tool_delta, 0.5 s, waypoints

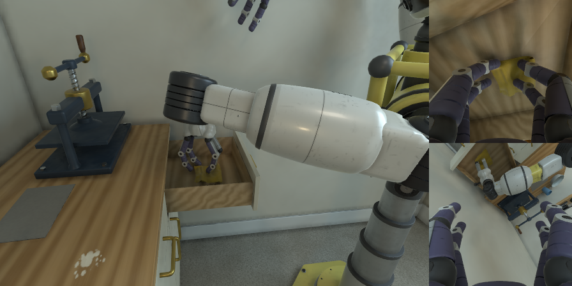R 88 -11 1030, -56 82 -9, -41 -37 -84, 202, tips 29 -117 235, 29 116 235, -29 116 235, -29 -116 235. L -77 643 1010, -1 99 -12, 98 -1 -21, 43, tips 29 55 235, 29 -13 235, -29 -38 234, -29 50 234. Camera 1350, -1 46 89, 100 1 0

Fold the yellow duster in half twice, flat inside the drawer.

R500500501500500500500t500500500i500500500m500500500r500500500 L499499506499510500502t500500500i500497501m500500500r500500500
